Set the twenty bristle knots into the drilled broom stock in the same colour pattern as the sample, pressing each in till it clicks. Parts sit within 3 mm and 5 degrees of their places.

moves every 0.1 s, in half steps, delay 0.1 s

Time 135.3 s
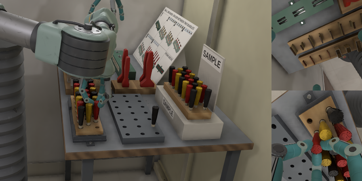C523 R482613483500600500431500572013t500485645i514507645m489507644e478552413 L479576603500600500532500405142t500582647i571459647m429459647e411523622

Rt500529481i465480470m533480469
R497508499t500515492i480489488m519489487
R497502499t500499500i499500500m501500500
R497498499t500499500i501501500m499501500
R497496497t500498500i501501500m499501500
R497484497
R497462499
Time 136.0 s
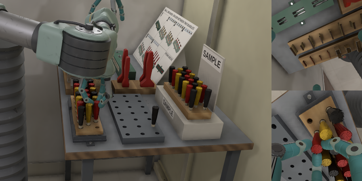C523 R482613483500600500431500572018t500482645i515508645m487508645e478552413 L479576603500600500532500405142t500582647i571459647m429459647e411523622

R516446501
R549440506
R584454510i501501500m497501500
R612470514t500498501i502501501m496502501
R626486514i502502501m495502501
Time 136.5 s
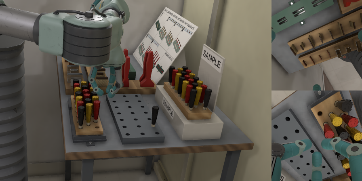C523 R493603484500600500431500573020t500481645i516509645m485509645e480545415 L479576603500600500532500405142t500582647i571459647m429459647e411523622

R633494516t500498501i502501501m497502501
R632500514t500498501m498501501
R632506514
R611524512
R579550508
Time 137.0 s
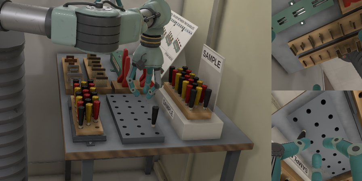C523 R519604487499600500431499573026t500479646i518510646m482510646e483543425 L479576603500600500532500405142t500582647i571459647m429459647e411523622

R542564505
R518560501
R504540498
R499520498
hold
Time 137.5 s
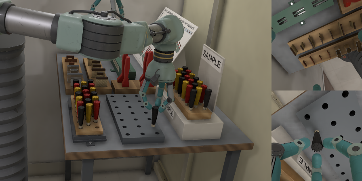C523 R527615488500600500431500573026t500479646i518510646m482510646e484549433 L479576603500600500532500405142t500582647i571459647m429459647e411523622

hold
hold
Rt500504500i497499500m503498500
Rt500505500i497498500m504498500
Rt500505500i497498500m504498500
Rt500504500i497498500m504498500
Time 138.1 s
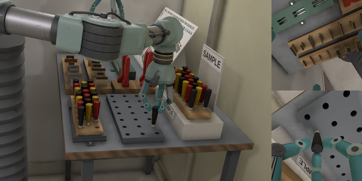C523 R527615488500600500431500573020t500482647i516509646m484509646e484549433 L479576603500600500532500405142t500582647i571459647m429459647e411523622

Rt500505498i493496497m507496497
Rt500517490i479488486m521488486
R497494499t500526483i468482474m531482474
R497476499t500522486i472484478m528484478
R495452498i472484479m527484479
R484426494t500522486i471482477m528484478
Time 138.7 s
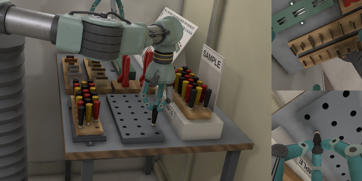C523 R527615488500600500431500573014t500486645i514508645m487507645e484549432 L479576603500600500532500405142t500582647i571459647m429459647e411523622

R466416489t500523486i470482476m529483477
R433434480t500524485m530483476
R402462468
R380488461t500523485
R375498459
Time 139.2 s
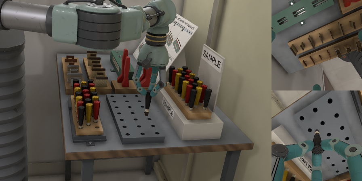C523 R516601485501600500431500573014t500486645i514508645m488507645e481541420 L479576603500600500532500405142t500582647i571459647m429459647e411523622

R372504458
R373508460
R384512463i469481475
R402518470
R433524480
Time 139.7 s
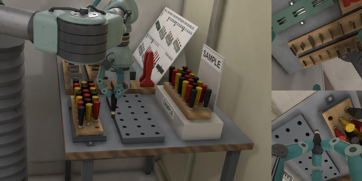C523 R490603476501600500431501573014t500486645i514508645m488507645e476545407 L479576603500600500532500405142t500582647i571459647m429459647e411523622

R462528489
R484520494
hold
R497502499
hold
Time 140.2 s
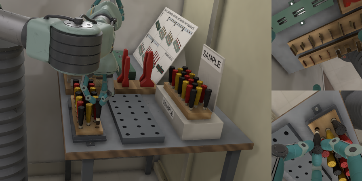C523 R484607474500600500431500573014t500486645i514508645m488507645e475547405 L479576603500600500532500405142t500582647i571459647m429459647e411523622

hold
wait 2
R497502499
R497508499
R497516499
R497520499i469481474m531484476
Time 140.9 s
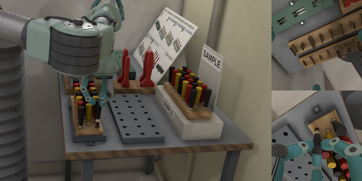C523 R484608474500600500431500573014t500486645i514508645m488507645e475548405 L479576603500600500532500405142t500582647i571459647m429459647e411523622

R497524499
R497526499
R498524501
R498520501
R497516499
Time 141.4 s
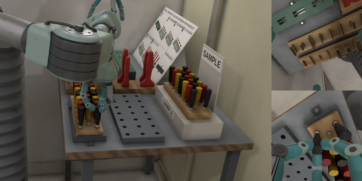C523 R484613474500600500431500573013t500486645i514508645m488508645e475551405 L479576603500600500532500405142t500582647i571459647m429459647e411523622

Rt500525484i467482473m531483474
Rt500526483i466481470m533482472
Rt500527482i465480469
Rt500528481i465480470m534480470
Ri465480469m534480469
R497508499t500515491i480489487m520489487
R497502499t500499500i499500500m501500500
R497498499t500499500i501500500m499501500
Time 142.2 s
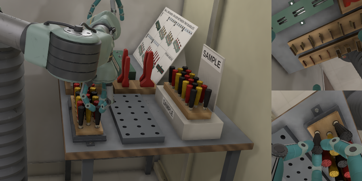C523 R484613474500600500431500573014t500485644i514508645m488507645e475551405 L479576603500600500532500405142t500582647i571459647m429459647e411523622

R497496499t500498500i501501500m498501500
R497486499
R496468500
R497442499
R497420497
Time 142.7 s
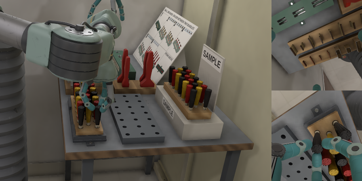C523 R484611474500600500431500573019t500483645i516509645m485509645e475549405 L479576603500600500532500405142t500582647i571459647m429459647e411523622

R497404493t500499501i500500501m498501501
R498396486t500497501i501501501m497502501e495436489
R497394470t500497501i502502501
R495400452t500497501m497501501
R494416430
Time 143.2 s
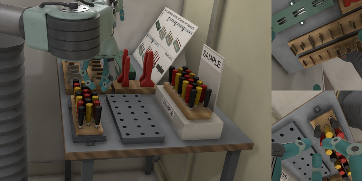C523 R484591471500600500431500573024t500480646i517510646m483510646e473536401 L479576603500600500532500405142t500582647i571459647m429459647e411523622

R494434410
R493452409
R493466419
R495478443
R496488469
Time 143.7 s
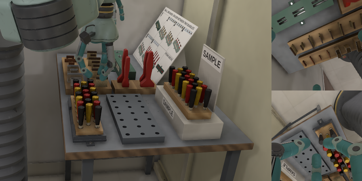C523 R483579455500600500431500573026t500479646i518511646m482510646e464532389 L479576603500600500532500405142t500582647i571459647m429459647e411523622

hold
hold
hold
hold
hold
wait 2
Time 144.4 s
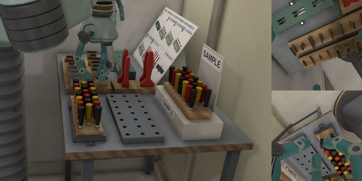C523 R483578451500600500431500573026t500479646i518511646m482510646e461531386 L479576603500600500532500405142t500582647i571459647m429459647e411523622

R499498503
hold
hold
hold
hold
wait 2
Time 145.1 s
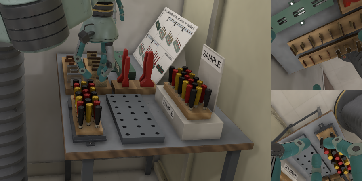C523 R483578452500600500431500573026t500479646i518511646m482510646e461531386 L479576603500600500532500405142t500582647i571459647m429459647e411523622

hold
hold
hold
hold
hold
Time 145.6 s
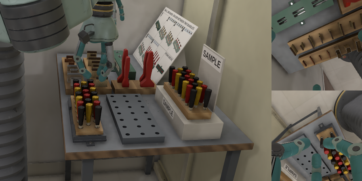C523 R483578452500600500431500573026t500479646i518511646m482510646e461531386 L479576603500600500532500405142t500582647i571459647m429459647e411523622

done
